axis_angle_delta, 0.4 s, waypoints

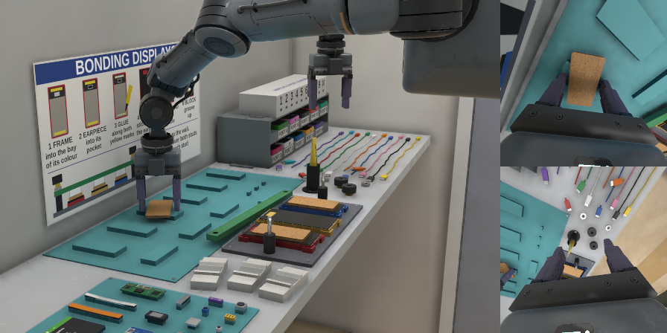R 352 -320 199, 0 0 -100, -81 -59 1, 74. L 607 54 17, 0 0 -100, -89 -46 0, 64. Base. Camera -133 1186 476, 40 -87 -27, -91 -42 0

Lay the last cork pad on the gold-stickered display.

right position: 0.0 0.0 0.0; rotation: -0.24 0.93 0.28 0.1
left position: 0.0 0.0 0.0; gripper: 4.7
base: 0.0 0.0 0.0
